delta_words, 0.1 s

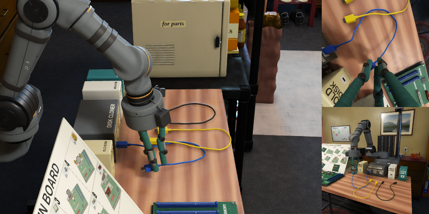R -24 822 1063, 16 99 4, 94 -17 31, 21. Camera 1727, -1 52 85, 100 2 0

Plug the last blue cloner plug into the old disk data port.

R left 41 near 4 cw 14 tipleft 1 close 21
